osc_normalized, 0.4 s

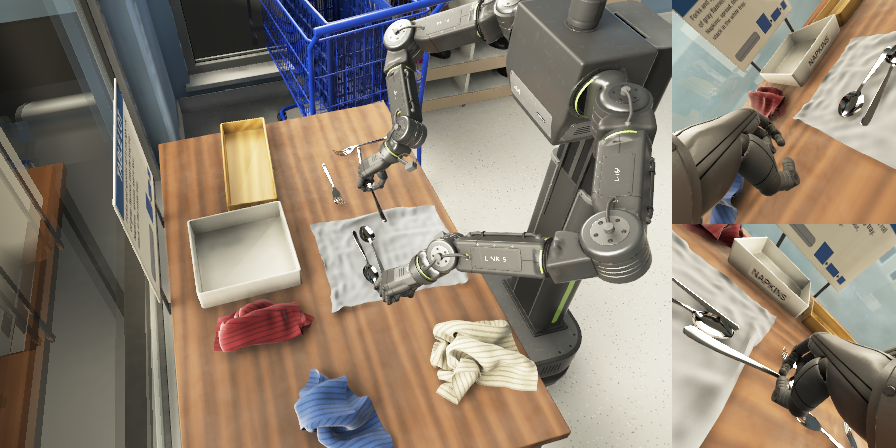R 466 -114 859, 0 0 -100, 99 -14 0, 0, tips 15 31 90, 17 44 92, 6 37 55, -8 35 48, -18 34 44. L 525 264 902, 0 0 -100, -94 33 0, 10, tips 14 -24 91, 15 -55 92, 5 -37 62, -8 -34 55, -17 -33 49. Base. Camera 789 919 1906, -14 -66 -74, -97 24 -3

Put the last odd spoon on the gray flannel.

[0.091, 0.342, -0.001, 0.005, 0.008, 0.058, 1.00, 0.000, 0.000, 0.000, 0.000, 0.000, 0.000, 0.000, 0.000, 0.000, 0.000, 0.000, 0.000, 0.000, 0.000, 0.000, 0.000, 0.000, 0.000, 0.000, 0.000, 0.000, 0.77, 0.000, 0.000, 0.000, 0.000, 0.000, 0.000, 0.000, 0.000, 0.000, 0.000, 0.000, 0.000, 0.000, 0.000, 0.000, 0.000, 0.000, 0.000]
